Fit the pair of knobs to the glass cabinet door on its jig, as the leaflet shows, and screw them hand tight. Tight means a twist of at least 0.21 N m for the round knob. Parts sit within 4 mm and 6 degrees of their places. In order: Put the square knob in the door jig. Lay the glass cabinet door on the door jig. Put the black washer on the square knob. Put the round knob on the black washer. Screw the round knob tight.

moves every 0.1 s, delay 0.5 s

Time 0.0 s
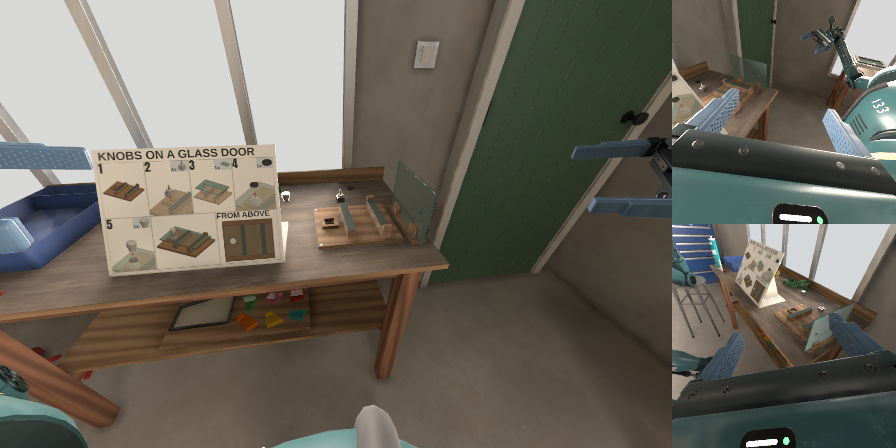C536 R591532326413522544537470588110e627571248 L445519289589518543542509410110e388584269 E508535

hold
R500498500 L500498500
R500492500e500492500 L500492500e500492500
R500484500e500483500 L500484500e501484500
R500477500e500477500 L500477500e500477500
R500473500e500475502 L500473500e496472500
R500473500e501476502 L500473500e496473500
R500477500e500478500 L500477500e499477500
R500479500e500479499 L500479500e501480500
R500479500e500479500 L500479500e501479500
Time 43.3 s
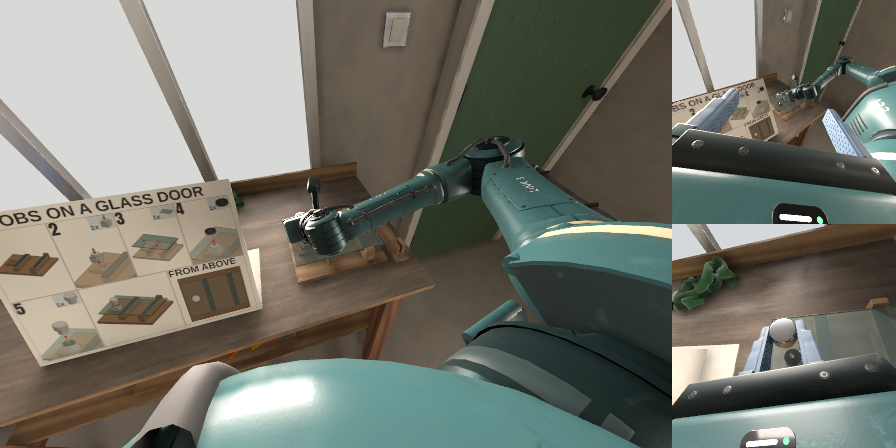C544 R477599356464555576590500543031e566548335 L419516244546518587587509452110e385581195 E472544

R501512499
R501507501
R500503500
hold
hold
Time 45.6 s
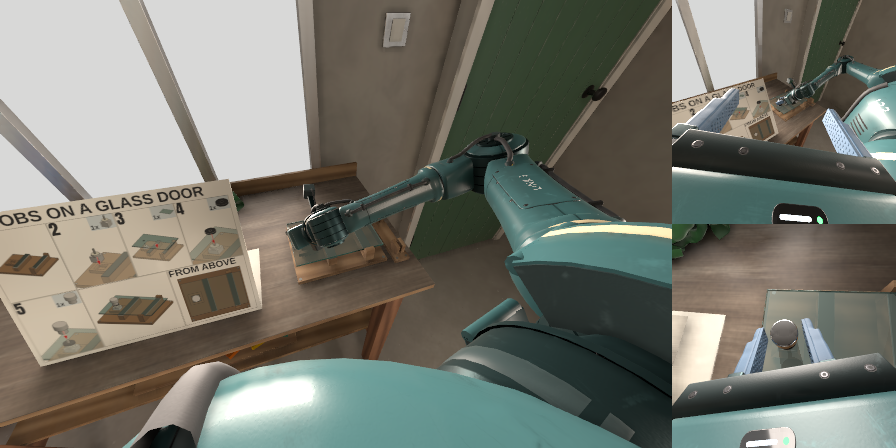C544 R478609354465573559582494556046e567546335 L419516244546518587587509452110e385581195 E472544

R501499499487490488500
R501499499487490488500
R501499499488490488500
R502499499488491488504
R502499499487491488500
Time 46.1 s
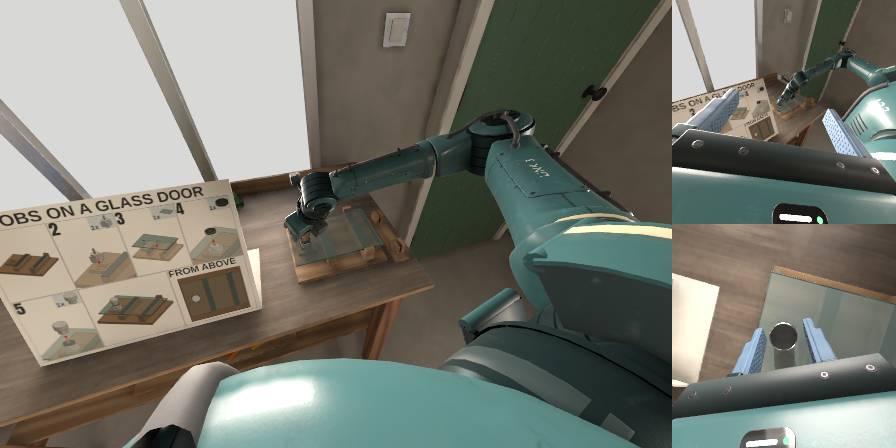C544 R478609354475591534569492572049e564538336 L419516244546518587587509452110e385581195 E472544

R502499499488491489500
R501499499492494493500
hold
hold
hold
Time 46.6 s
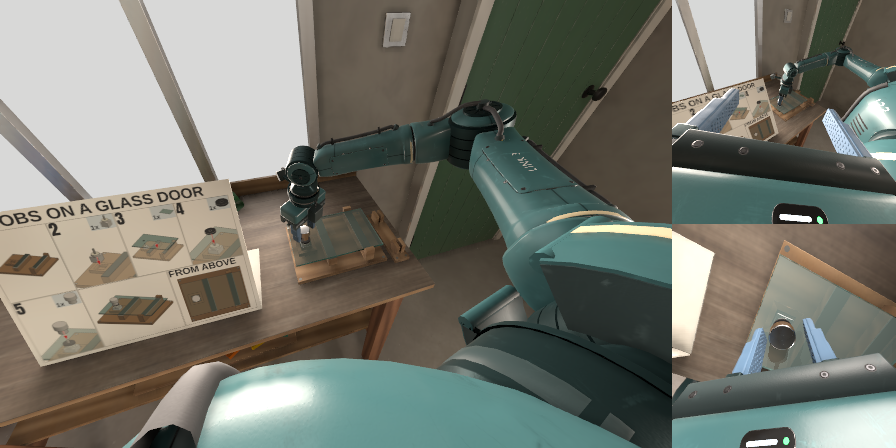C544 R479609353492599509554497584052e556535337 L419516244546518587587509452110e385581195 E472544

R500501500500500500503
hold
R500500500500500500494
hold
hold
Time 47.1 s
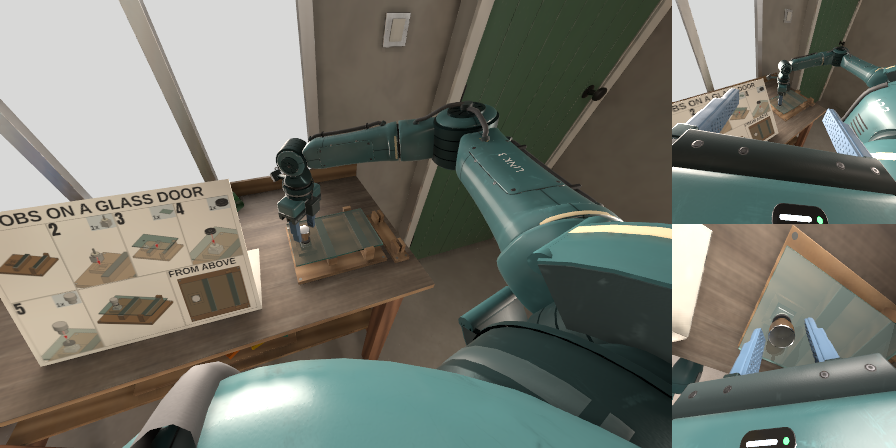C544 R479608353499600499548501588053e550536337 L419516244546518587587509452110e385581195 E472544

R500502499500500499491
R499503498500500499470
R499503498
hold
hold
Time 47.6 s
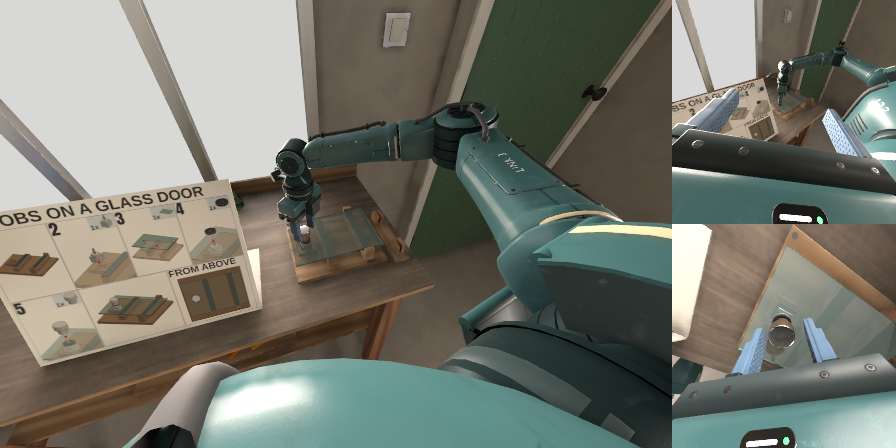C544 R479608353500600499548501588050e550536337 L419516244546518587587509452110e385581195 E472544

R500501500500504500500
R500501500500522500500e499497500
R500501500500543501500
R500501500500554501500e499497500
R500501499500556500500
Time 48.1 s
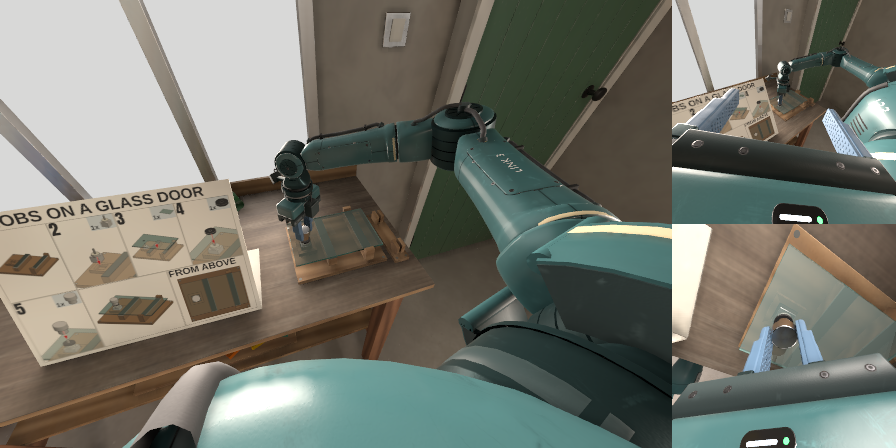C544 R479609352500600499548500588031e550536337 L419516244546518587587509452110e385581195 E472544

R500501499500556500500e498498500
R500501499500556500500
R500501499500556500500e498498500
R500501500500556501500
R500501500500556501500e499497500
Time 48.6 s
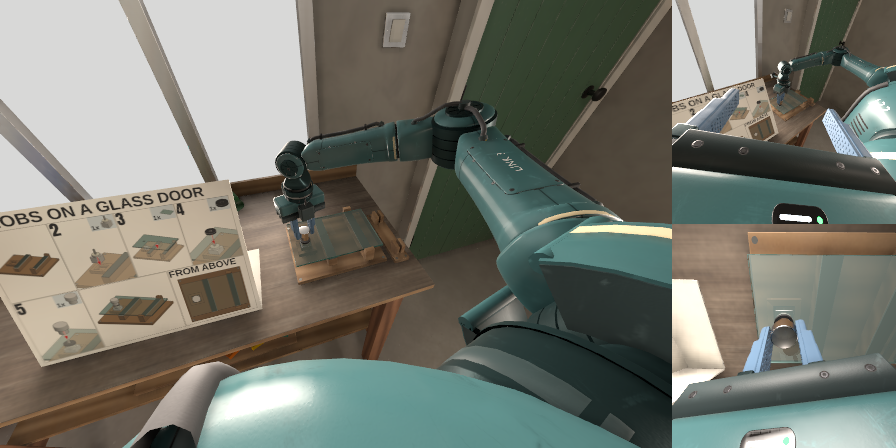C544 R479609352500600499585500553031e550535337 L419516244546518587587509452110e385581195 E472544

R500501500500556500500
R500501500501556500500
R500501500501556501500e499497500
R500501500500556501500
R499501500500556500500e497497500
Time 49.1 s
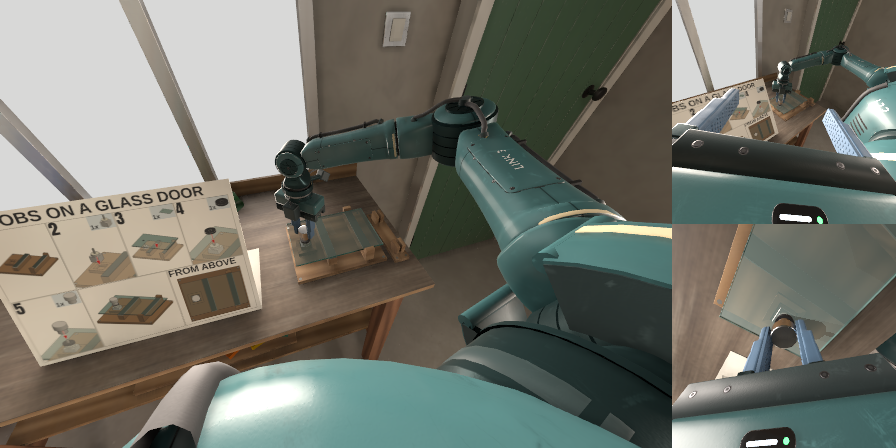C544 R479609352500600499585499447031e549534337 L419515244546518587587509452110e385581195 E472544

R499501500500556500500
R500501500501556500500e498497500
R500501500501556501500
R500501500501556501500e500494499
R500501501501557500500
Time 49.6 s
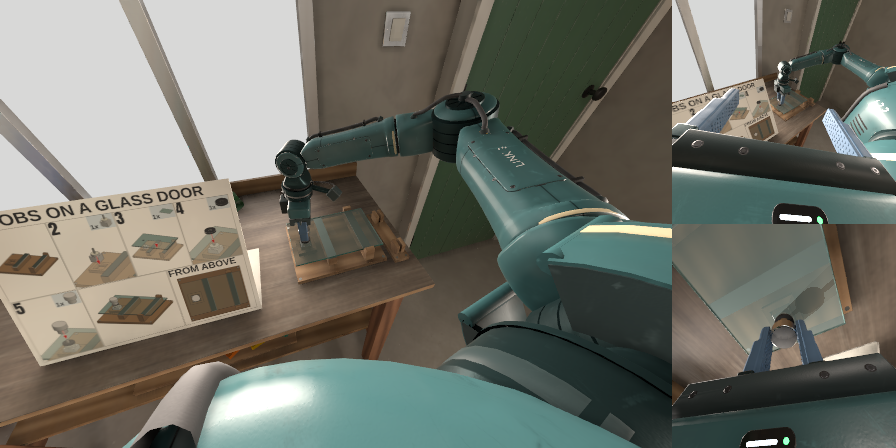C544 R479609352500600499500499400031e549532337 L419515244546518587587509452110e384580195 E472544

R500501500500556500500
R500501500500556500500e498497500
R500501500500556500500
R500501500500556500500e498493499
R500501500500556500500
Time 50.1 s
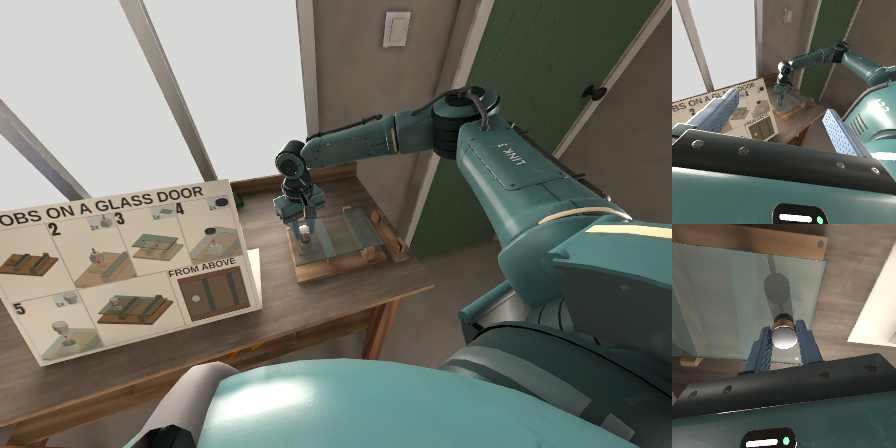C544 R479609352500600499420499439031e548531337 L419516244546518587587509452110e385581195 E472544

R500501500500556500500
R500501500500556500500e497495499
R500501500500556500500
R500501500500553500500
R501501500500534500500
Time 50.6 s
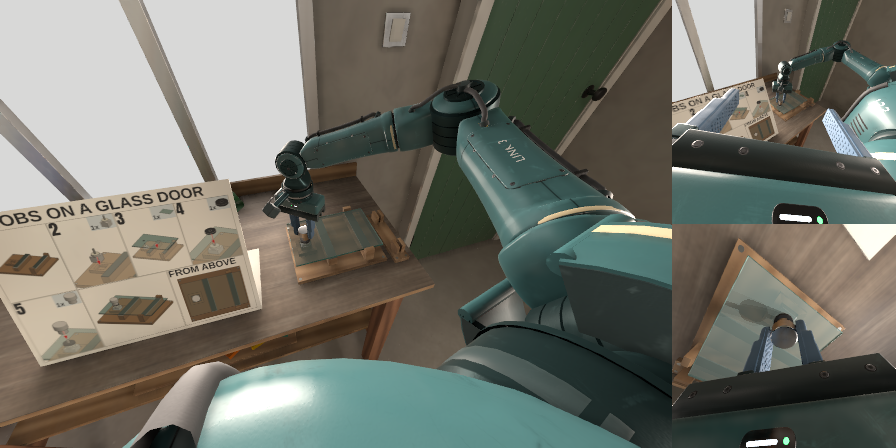C544 R479609352500600499411500545031e548529337 L419516244546518587587509452110e385581195 E472544

R501501500500513500500
hold
hold
R500501500500500500514
R500501500500500500508
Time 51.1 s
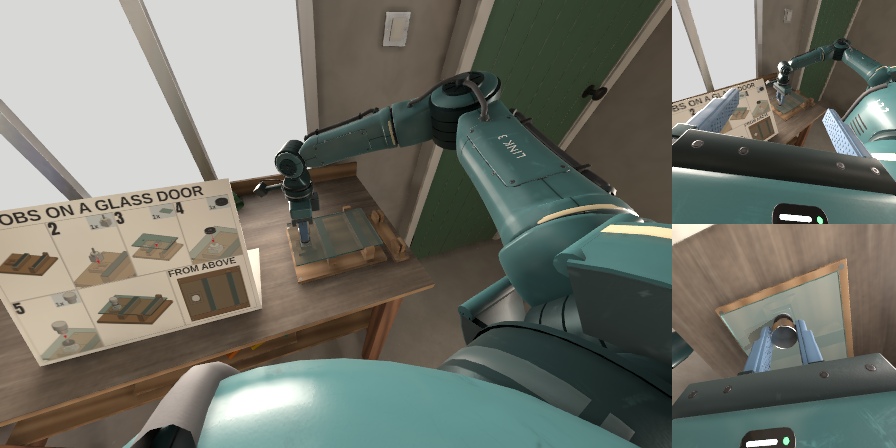C544 R479609352500600499487501599031e546526336 L419515244546518587587509452110e384580195 E472544

hold
R500499500500499500500
R500500500500496500500
R500500500500477500500e499499500
R500500500500457500500
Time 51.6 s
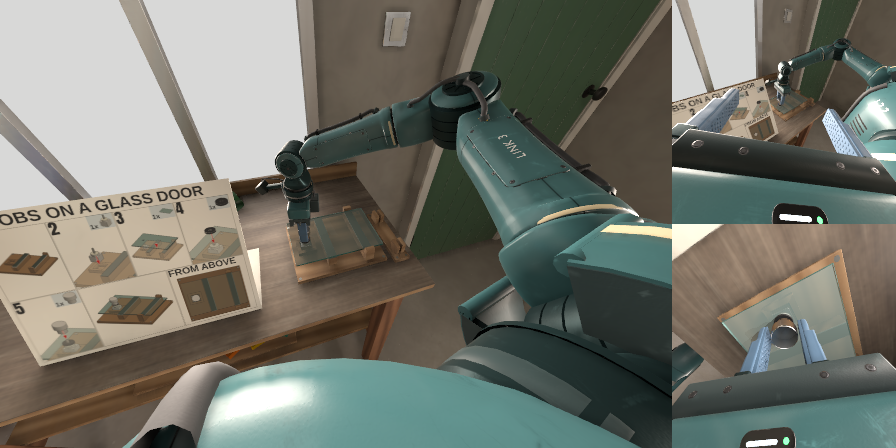C544 R479609352500600499492501600040e547526336 L419515244546518587587509452110e384580195 E472544

R500499500500446500500
R501500500500444499500e501505501
R500500500500443499500
R499500500500443500500
R500501500499444500500e502503500
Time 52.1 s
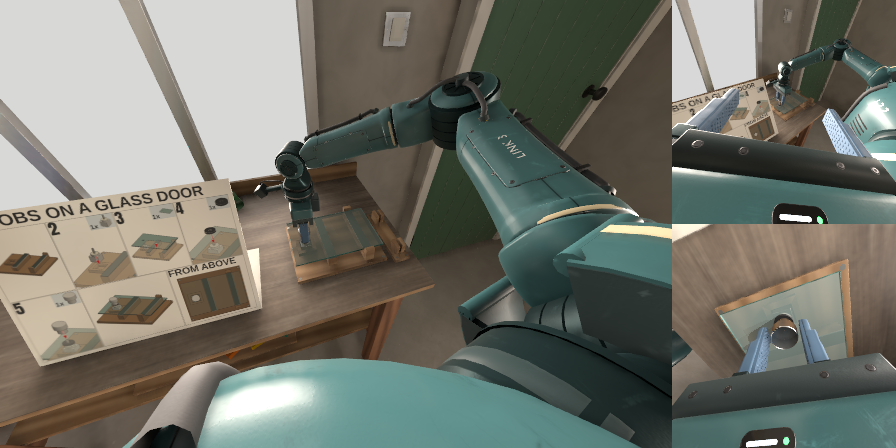C544 R479609352500600499479501598039e546526336 L419515244546518587587509452110e384580195 E472544

R500500500500444499500
R500500500500444499500
R500500500500443500500e501505501
R500501500499444500500
R500500500500444500500e501501500
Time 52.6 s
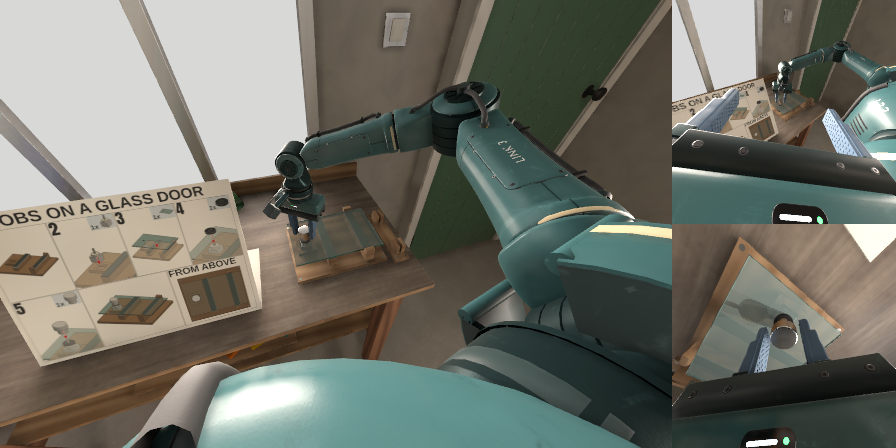C544 R479609352500600500403500524039e548529336 L419515244546518587587509452110e385581195 E472544

R501500501500444499500
R500499500500444499500
R500500500500443500500e502502500
R500501500500443500500
R500500500500444500500
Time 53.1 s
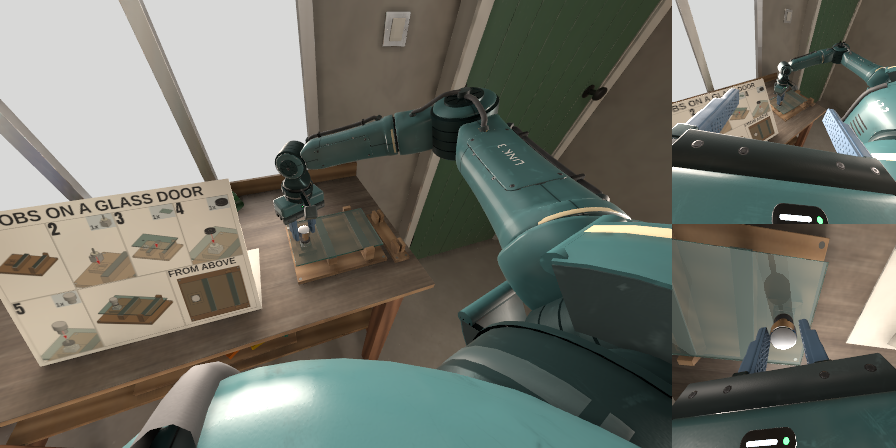C544 R479609352500600499428499430039e548531337 L419515244546518587587509452110e384580195 E472544

R500500500500444499500e501502500
R500500500500444499500
R499500500500443500500
R500500500500444500500e502501500
R500500500500444500500
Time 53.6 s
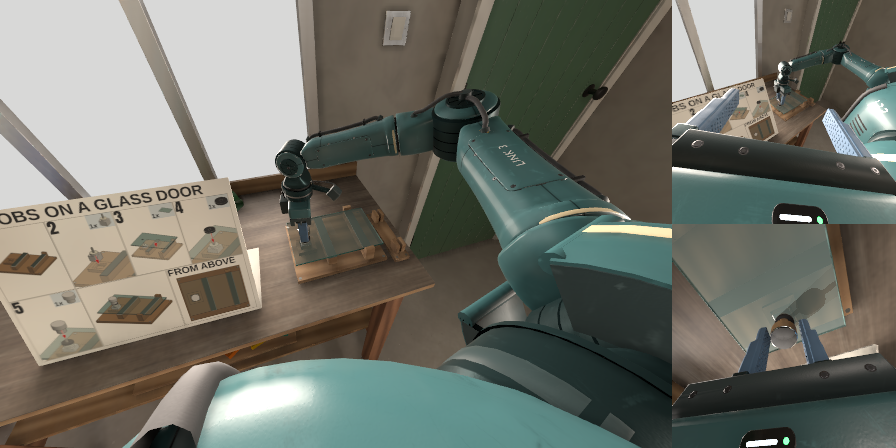C544 R479609352500600500523500403039e549532337 L419515244546518587587509452110e384580195 E472544

R499500500500444499500
R500501500500444499500e501502500
R500500500500443500500
R501500500500447500500
R500500500500466499500
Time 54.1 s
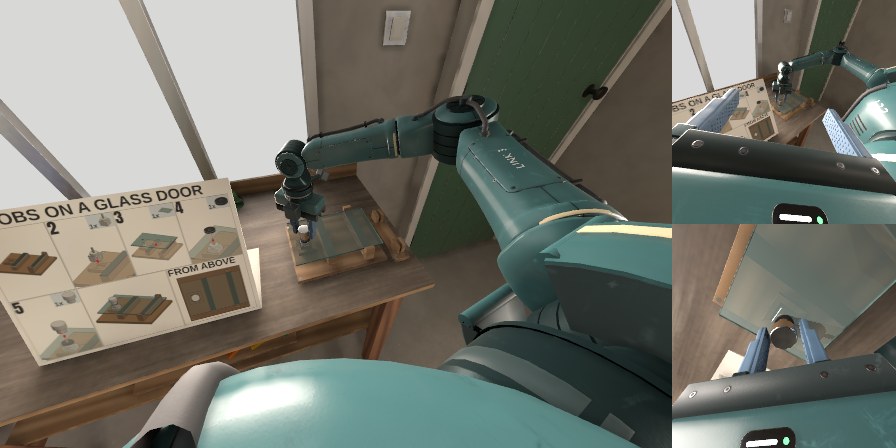C544 R479609352500600500595500468039e549534337 L419515244546518587587509452110e384580194 E472544

R500500500
R500500500500498500500
hold
hold
R500500500499500500481
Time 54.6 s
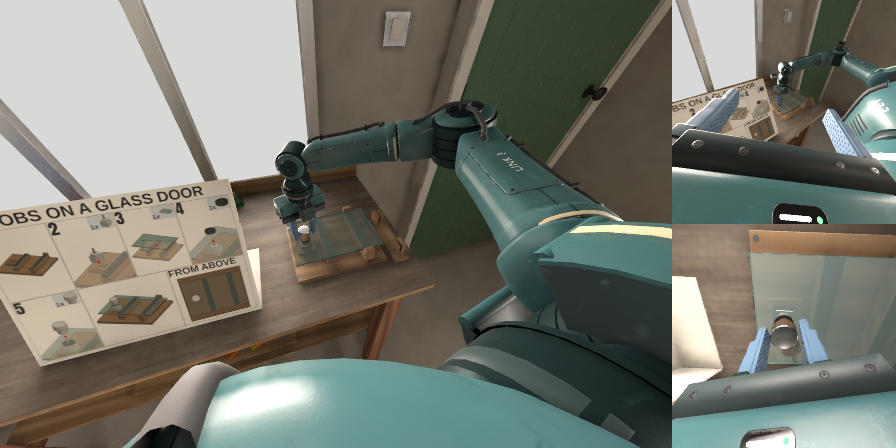C544 R479609352500600500580500560039e550535337 L419515244546518587587509452110e385581195 E472544

hold
R500500500500500500500
hold
R500500500500504500500
R500500500500523500500e498496500
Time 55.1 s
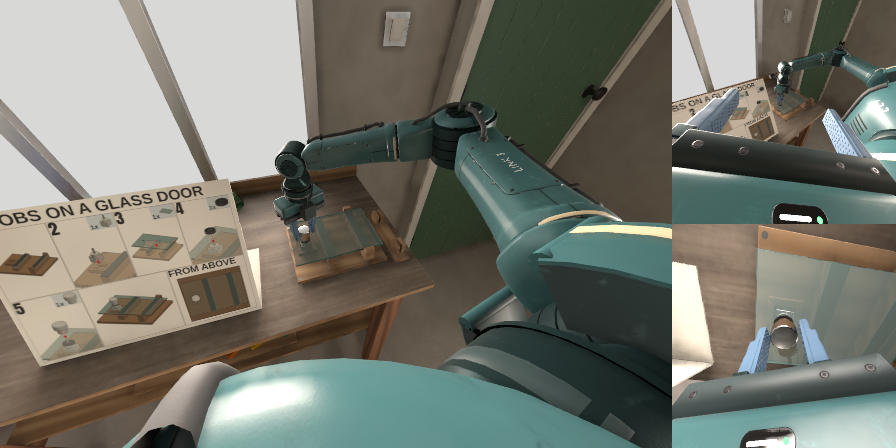C544 R479609352500600500577500564039e550536337 L419515244546518587587509452110e385580195 E472544

R500500500500544500500
R500500500501554500500
R500500500501556500500e498497500
R500500500500556501500
R500500500500556500500e498497500
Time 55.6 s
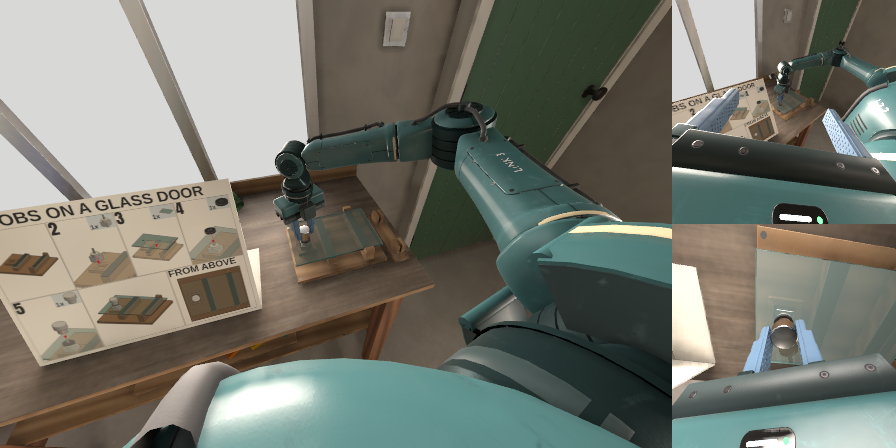C544 R479609352500600499580500560031e550536337 L419515244546518587587509452110e385581195 E472544

R500500500500557500500
R500500500501557500500e498497500
R500500500501557501500
R500500500501556500500e500495499
R500500500500556500500
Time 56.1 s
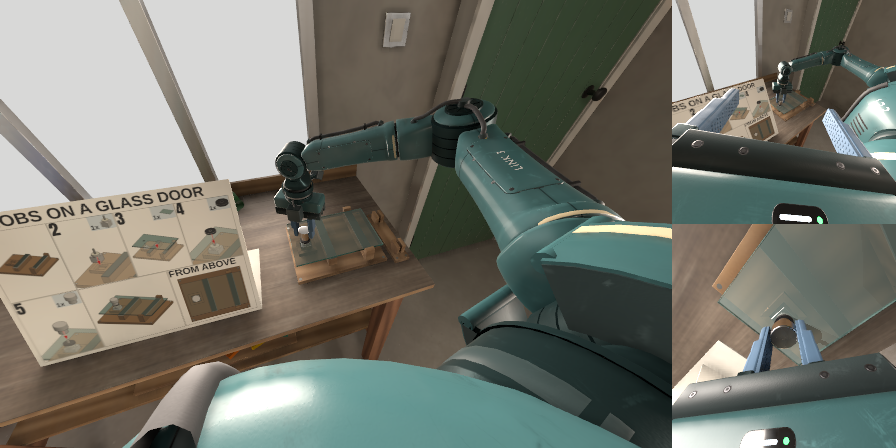C544 R479610352500600499597500477031e549535337 L419516244546518587587509452110e385581195 E472544

R500500500500557500500e498497500
R500500500500557501500
R500500500501556501500e498496500
R500500500501556500500
R500500500500557500500e499494499
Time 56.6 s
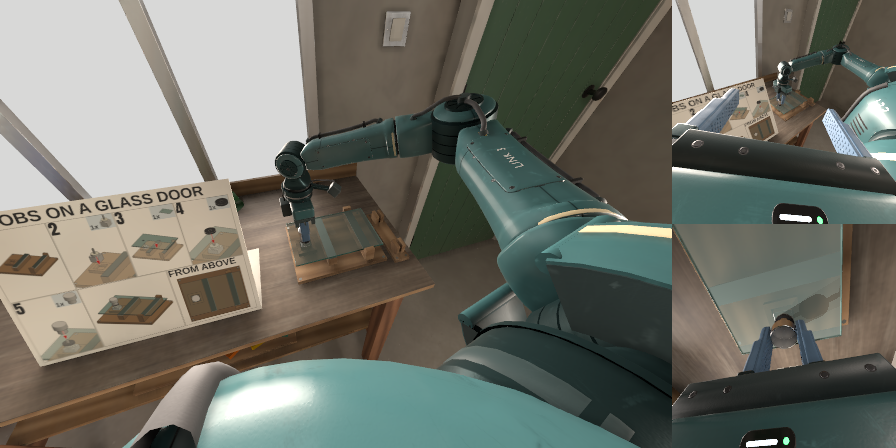C544 R479609352501600499521499402031e549532337 L419515244546518587587509452110e385580195 E472544

R500500500500557500500
R500500500501557500500
R500500500501556500500e498497500
R500500500500556500500
R500500500500557500500e498493499
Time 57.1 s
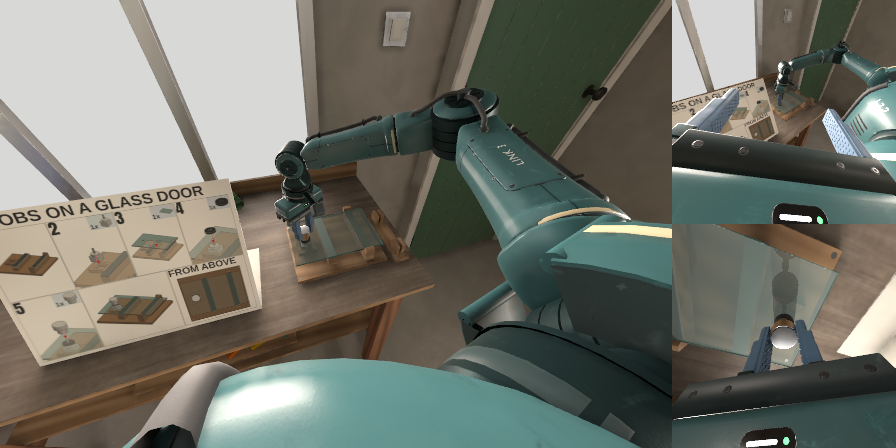C544 R479609352500600499435500424031e548531337 L419515244546518587587509452110e385580195 E472544

R500500500500557500500
R500500500500556500500
R500500500500556500500e497494499
R500500500501557500500
R500500499501553500500
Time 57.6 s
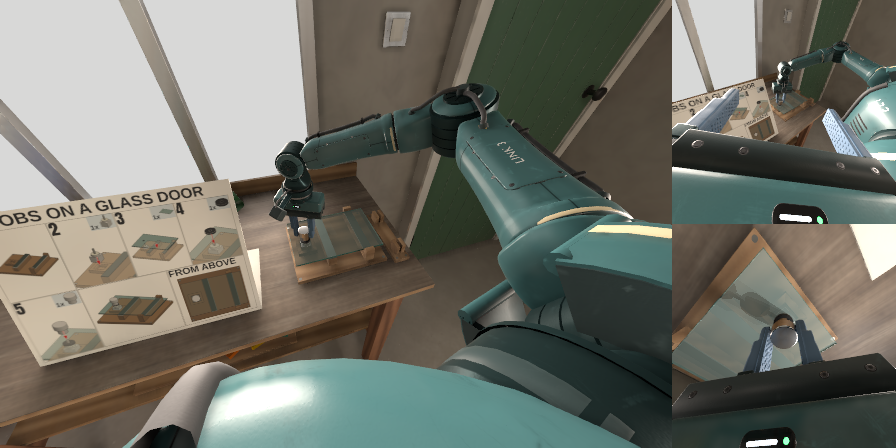C544 R479610352500600499403500526031e548530337 L419515244546518587587509452110e385581195 E472544

R500500500500534500500
hold
R500500500500502500500
hold
hold
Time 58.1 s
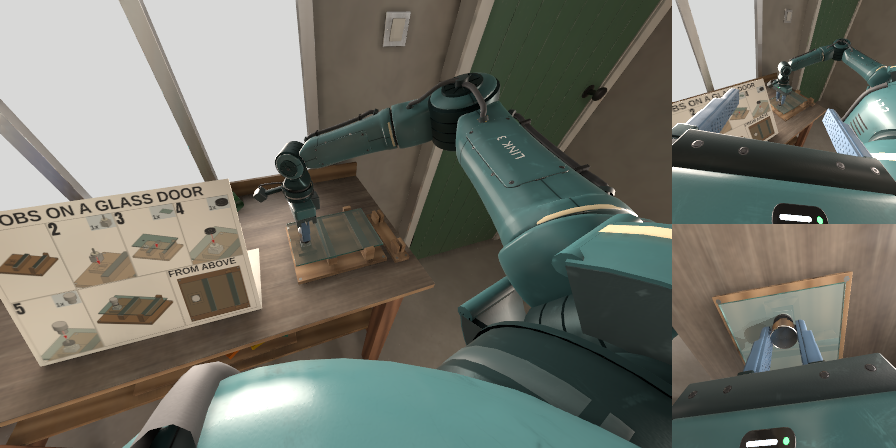C544 R479610352500600499463500593031e546527336 L419515244546518587587509452110e385581195 E472544

R500500500500500500514
R500500500500500500508
hold
hold
R500500500500496500500
R500500500500477500500
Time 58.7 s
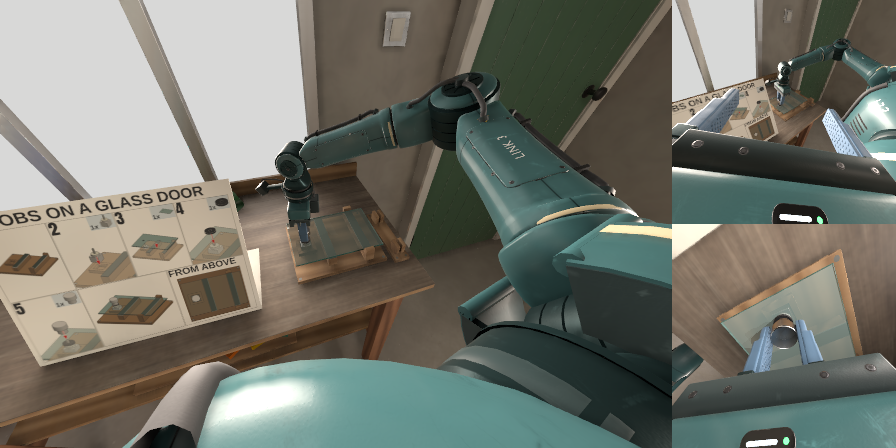C544 R479610352500600499492501600031e546527336 L419515244546518587587509452110e385581195 E472544

R500500500500457499500e500501500
R500500500500446499500
R500500500500444500500
R501501500499444500500e502505501
R500500500499444499500
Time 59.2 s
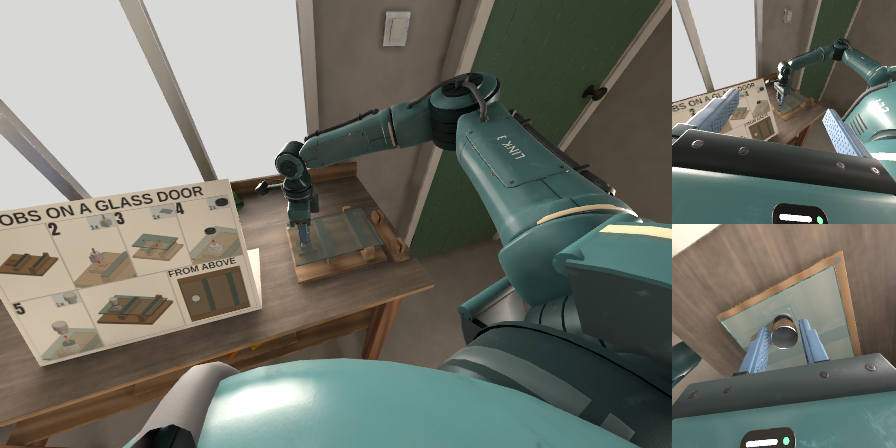C544 R479610352500600499490501599039e546527336 L419515244546518587587509452110e385581195 E472544

R499500500500444500500
R500500500500443500500e503502500
R501500500500443500500
R499499500500444499500
R500501499500444499500
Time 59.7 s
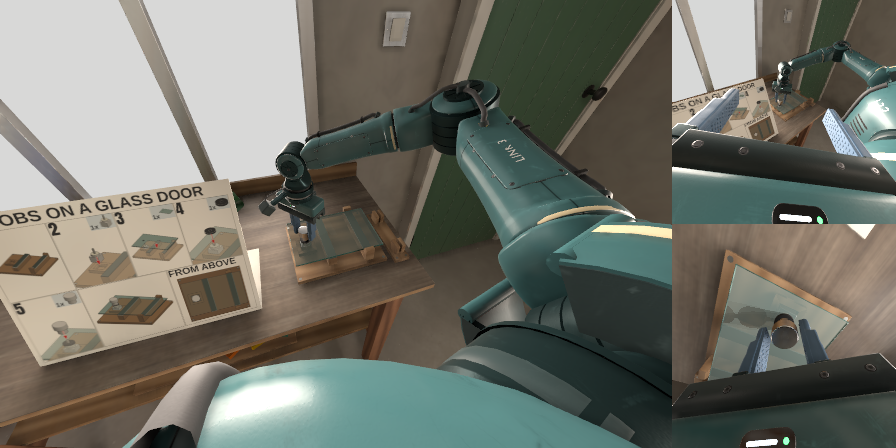C544 R479610352500600499411501545039e547529336 L419515244546518587587509452110e384581195 E472544

R500500500500444499500e500501500
R500500500499444500500
R499500500499443500500
R501501500500443500500e502502500
R501500500500444500500
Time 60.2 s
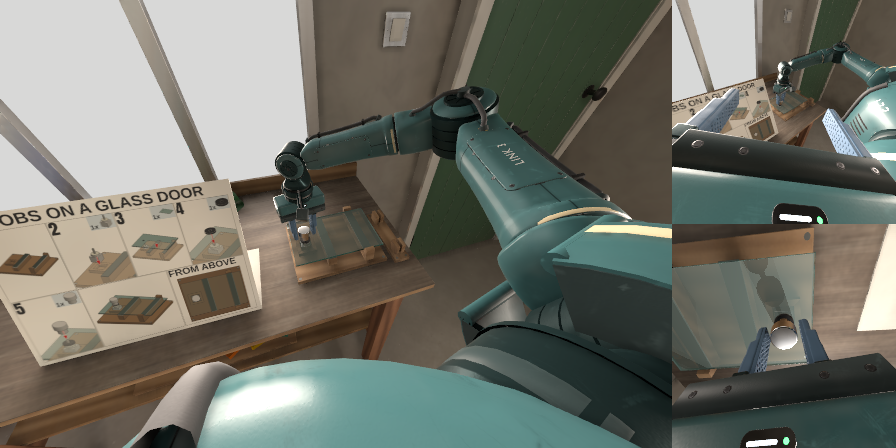C544 R479609352500600500415500447039e548531337 L419515244546518587587509452110e385581195 E472544

R500499500500444499500
R500500500500444499500
R499500500500443500500e501500500
R500500500500443500500
R500500500500444500500
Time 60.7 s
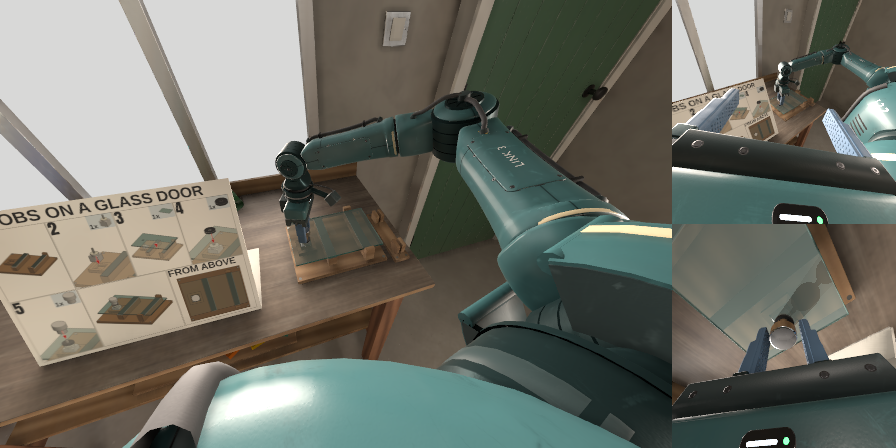C544 R479609352500600499492499400039e549532337 L419515244546518587587509452110e384580195 E472544

R500501500500444499500
R500500500500444500500e500500500
R500500500500444500500
R500500500500443500500
R500500500500447499500
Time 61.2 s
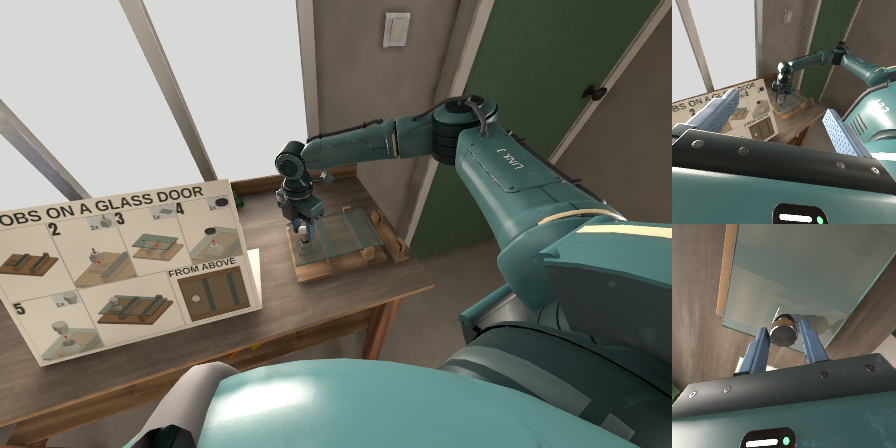C544 R479610352500600500586500449039e549534337 L419515244546518587587509452110e385581195 E472544

R500500501500466499500e498499500
hold
hold
hold
R500500500500500500481
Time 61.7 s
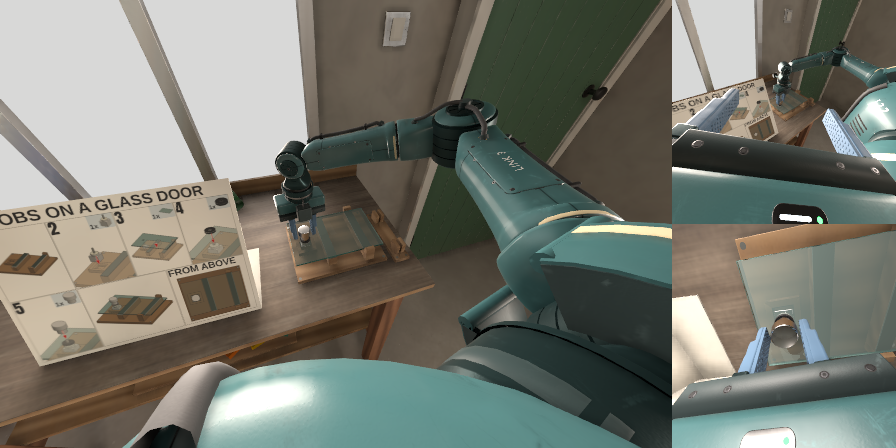C544 R479609352500600500588500547039e550535337 L419515244546518587587509452110e384580195 E472544

hold
hold
hold
R500500499500504500500
R500500499500523500500
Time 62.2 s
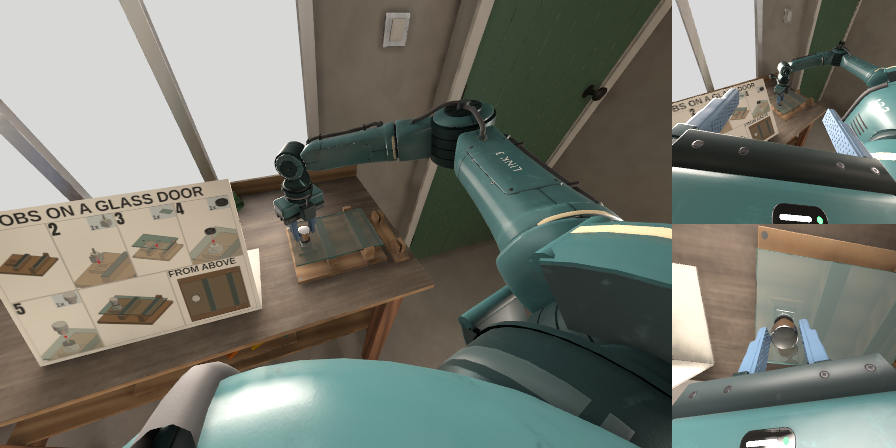C544 R479610352501600500577500564039e549535337 L419516244546518587587509452110e385581195 E472544

R500500500500544501500
R500500500500554501500e499497500
R500500499500556501500
R500500499500556500500
R500500500500556500500e498498500
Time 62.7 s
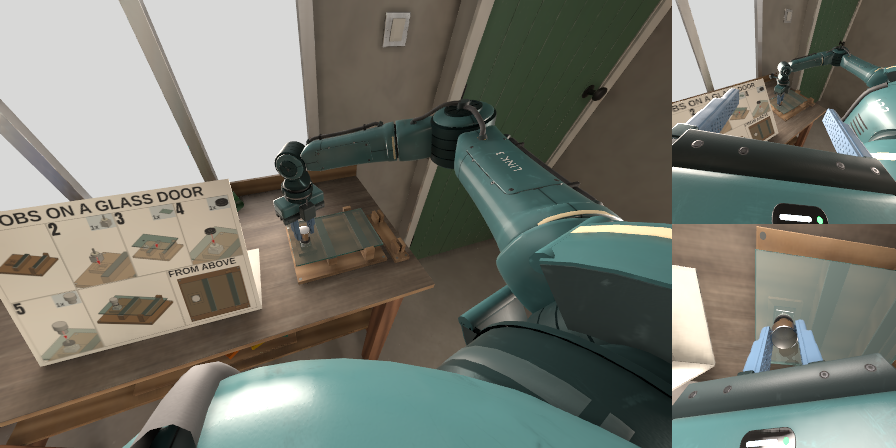C544 R479610352501600500580500559031e549535337 L419515244546518587587509452110e385581195 E472544

R500500500500557500500
R500500500501557501500
R500500500501557501500e499497500
R500500500500556501500
R500500500500556500500e497497500
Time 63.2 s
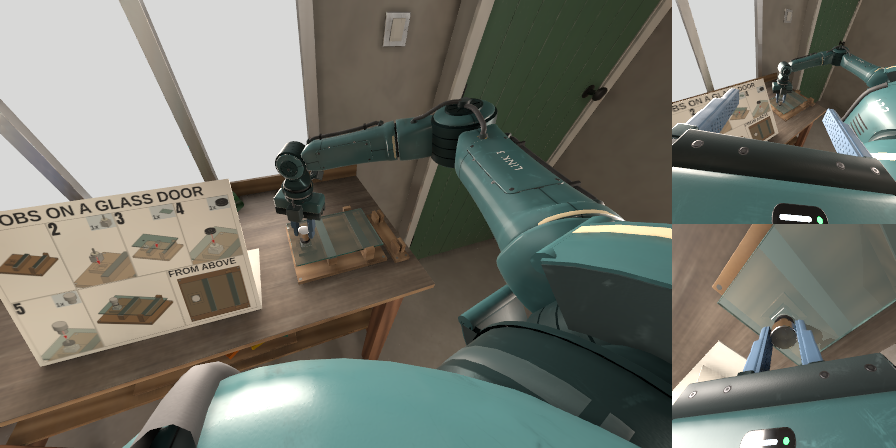C544 R479610352500600500597500477031e549535337 L419515244546518587587509452110e385581195 E472544

R500500500500557500500
R500500500501557500500e497496500
R500500500501556500500
R500500500501556500500e497496500
R500500500501557500500
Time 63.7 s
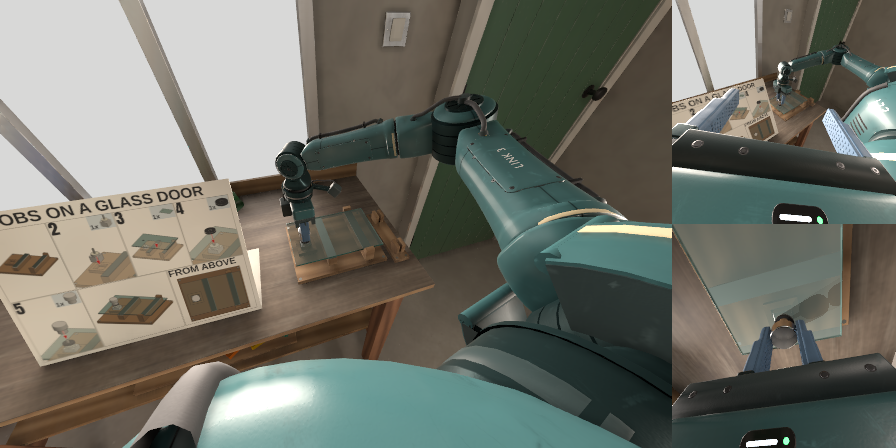C544 R479610352500600499521499402031e549533337 L419515244546518587587509452110e385581195 E472544

R500500501501557500500e499494499
R500500501500557500500
R500500500500556500500
R500500500501556500500e499494499
R501500500501556500500
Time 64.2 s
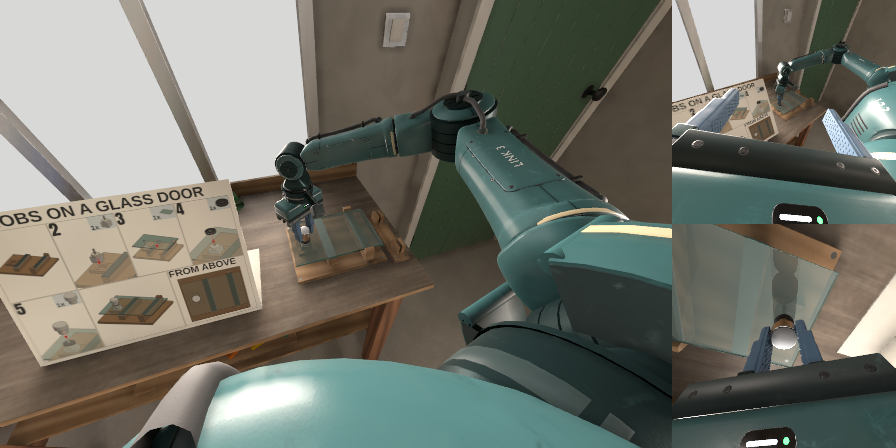C544 R479610352500600499427500431031e548532337 L419516244546518587587509452110e385581195 E472544

R500500500500557500500
R500500500500557500500e498494499
R500500500500557500500
R500500500500556500500
R500500500500553500500e498494499
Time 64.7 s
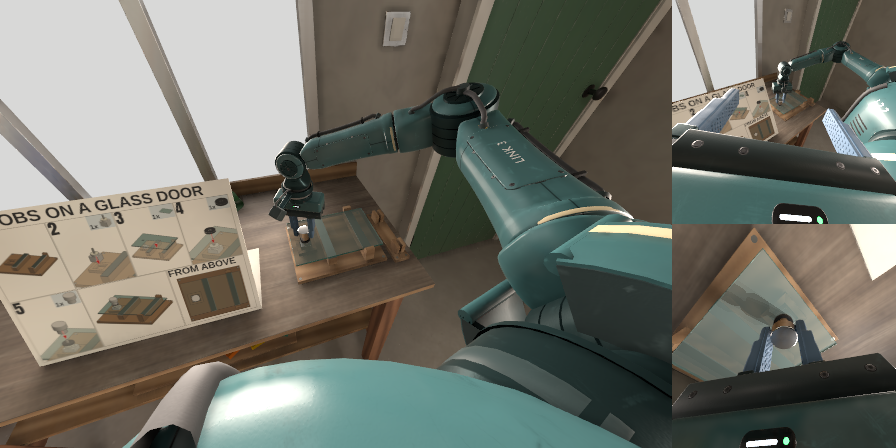C544 R479609352500600499404500527031e548530337 L419515244546518587587509452110e384580195 E472544

R500500500500534500500
hold
hold
hold
R500500500500500500515
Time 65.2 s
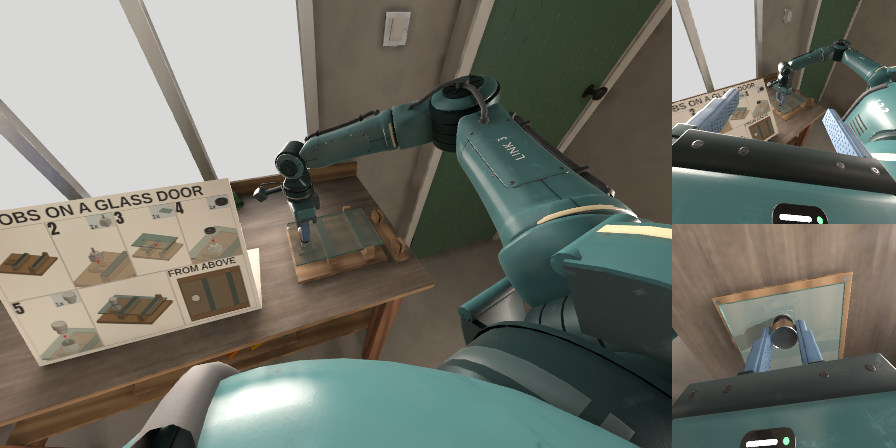C544 R479609352500600500472500596031e547527336 L419515244546518587587509452110e384580195 E472544

R500500500500500500508
hold
hold
R500500500500488500500
R500500500500466499500
R500500499500450499500
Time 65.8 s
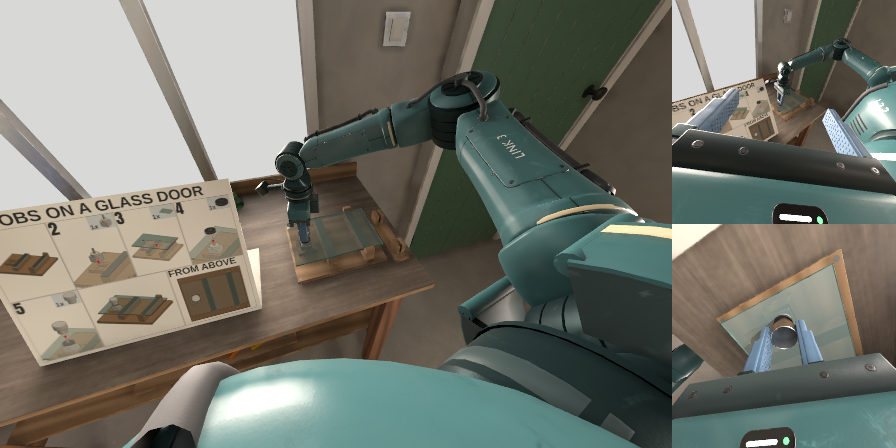C544 R479610352500600500492500600032e546526336 L419515244546518587587509452110e385580195 E472544

R501500500500445500500e502504501
R500500500499444500500
R500500500499443499500
R500501500500443499500e502503500
R500500500500443500500
